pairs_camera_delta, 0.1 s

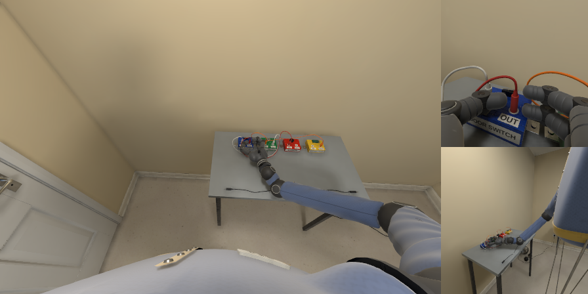R 184 -40 1099, -26 -68 69, 96 -24 13, 22, tips 0 -22 159, 15 21 160, -15 22 160. Base. Camera 905, 0 -60 -80

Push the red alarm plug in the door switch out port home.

position x=+6 y=+9 z=-12 rotation rx=-1.1 ry=-0.6 rz=-1.5 grip=+2 thumb thumb_x=+0 thumb_y=-1 thumb_z=+0 index index_x=+0 index_y=+0 index_z=+0 middle middle_x=+0 middle_y=+3 middle_z=+1 | base forward=+0 left=+0 turn_left=+0.0
